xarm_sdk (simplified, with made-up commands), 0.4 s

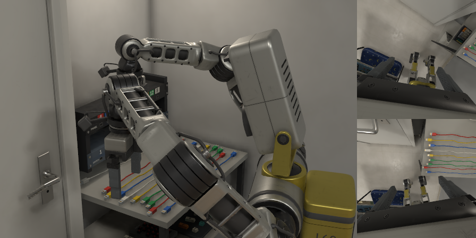R 463 -118 312, 0 0 -100, 0 -100 0, 110. L 368 167 298, 0 0 -100, 0 -100 0, 110. Base. Camera -8 1091 832, 25 -90 -37, -96 -27 0
right.set_servo_cartesian([463.0, -118.0, 312.2, -180.0, 0.0, 0.0])
right.set_gripper_position(850)
left.set_servo_cartesian([368.1, 166.7, 297.5, -180.0, 0.0, 0.1])
left.set_gripper_position(850)
base.move(0.0, 0.0, 0.0)

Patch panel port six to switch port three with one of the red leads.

right.set_servo_cartesian([462.9, -118.2, 312.3, -180.0, 0.0, 0.0])
left.set_servo_cartesian([367.9, 166.5, 297.7, -180.0, 0.0, 0.1])
base.move(51.4, -6.6, -12.8)
